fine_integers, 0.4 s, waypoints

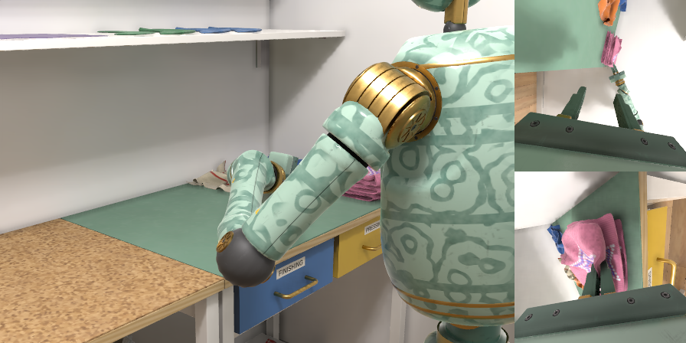R 469 -529 863, 78 -2 -63, -63 -1 -78, 4. L 427 -38 944, 9 -94 -33, 0 -33 94, 51. Base. Camera -367 1055 1312, 63 -74 -24, -76 -64 0
46887,-52942,86264,-17018,16947,-8260,390,42712,-3811,94420,19086,591,850,5114,0,0,0

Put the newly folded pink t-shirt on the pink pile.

46605,-52918,86064,-16932,16880,-8272,157,42799,-3819,94322,19086,591,851,5114,-41,-1,0
